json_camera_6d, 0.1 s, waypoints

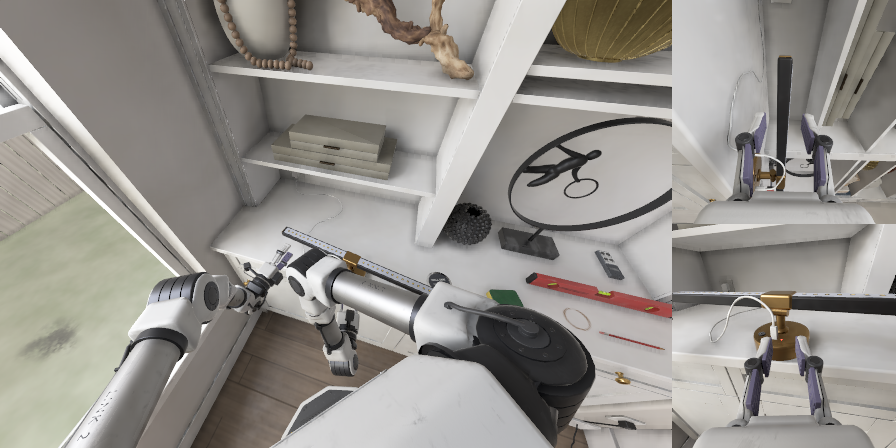R 51 236 788, 13 -73 67, 99 10 -8, 30. L -185 105 854, 46 -66 60, 0 -67 -74, 46. Camera 804, 0 -67 -74
{"right": {"position": [0.051, 0.236, 0.788], "rotation": [0.008, -0.677, -0.736, 0.991, 0.101, -0.083], "gripper": 0.030}, "left": {"position": [-0.185, 0.105, 0.854], "rotation": [-0.889, -0.342, 0.306, 0.003, -0.671, -0.742], "gripper": 0.046}}

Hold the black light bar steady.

{"done": true}
